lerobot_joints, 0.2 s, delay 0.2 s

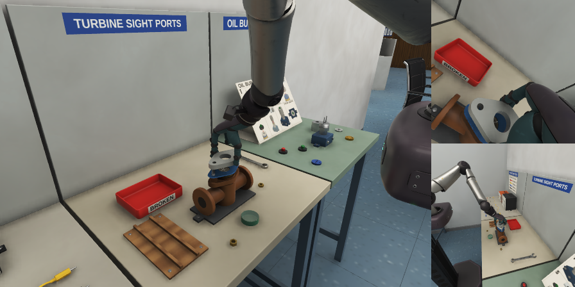R joints -40 66 -49 115 -42 -38 77, 534 -5 161, 0 0 -100, 100 -8 0, 66, tips 15 10 124, 23 93 128, 6 89 125, -10 42 56, -22 42 51. Torso joints 922. Base. Camera 121 543 505, 58 -71 -40, -78 -63 -1
{"j1.pos": -39.9, "j2.pos": 66.0, "j3.pos": -49.0, "j4.pos": 115.5, "j5.pos": -41.8, "j6.pos": -37.6, "j7.pos": 76.8, "grip.pos": 69, "thumb_x.pos": 15.4, "thumb_y.pos": 9.7, "thumb_z.pos": 124.5, "index_x.pos": 23.1, "index_y.pos": 92.8, "index_z.pos": 127.8, "middle_x.pos": 5.6, "middle_y.pos": 89.5, "middle_z.pos": 125.3, "ring_x.pos": -9.8, "ring_y.pos": 42.4, "ring_z.pos": 55.9, "little_x.pos": -21.8, "little_y.pos": 41.9, "little_z.pos": 50.5, "t1.pos": 922.0, "forward.pos": 0.0, "left.pos": 0.0, "turn_left.pos": 0.0}

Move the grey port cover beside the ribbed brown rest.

{"j1.pos": -39.9, "j2.pos": 62.8, "j3.pos": -49.5, "j4.pos": 116.3, "j5.pos": -44.7, "j6.pos": -36.4, "j7.pos": 77.5, "grip.pos": 54, "thumb_x.pos": 15.5, "thumb_y.pos": 40.9, "thumb_z.pos": 118.5, "index_x.pos": 22.5, "index_y.pos": 86.0, "index_z.pos": 127.9, "middle_x.pos": 5.8, "middle_y.pos": 70.5, "middle_z.pos": 121.9, "ring_x.pos": -9.9, "ring_y.pos": 42.4, "ring_z.pos": 55.7, "little_x.pos": -21.4, "little_y.pos": 41.9, "little_z.pos": 50.5, "t1.pos": 922.1, "forward.pos": 0.1, "left.pos": 0.0, "turn_left.pos": 0.0}
